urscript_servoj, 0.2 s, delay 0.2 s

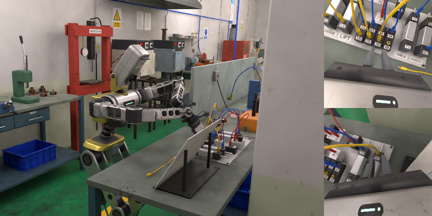R joints 93 15 -93 71 71 -49 33, 645 24 121, 60 37 -71, 53 -85 0, 20. L joints 119 52 -120 129 58 -75 88, 466 226 107, 62 17 -77, 14 -98 -10, 20. Torso joints 353. Base. Camera 1209 -1585 672, -47 86 -22, 87 49 4
servoj([1.6295, 0.2652, -1.6257, 1.2460, 1.2351, -0.8545, 0.5795]) # right
rq_move(209) # right
servoj([2.0759, 0.9086, -2.1025, 2.2474, 1.0160, -1.3113, 1.5386]) # left
rq_move(209) # left
set_torso([0.353])
set_base([0.000, 0.000, 0.0000])

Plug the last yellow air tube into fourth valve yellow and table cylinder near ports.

servoj([1.7060, 0.4008, -1.5954, 1.4051, 1.4738, -0.9768, 0.2733]) # right
rq_move(168) # right
servoj([2.1648, 0.8869, -2.0793, 2.2825, 1.2657, -1.3887, 1.2505]) # left
set_base([0.000, 0.000, -0.0005])
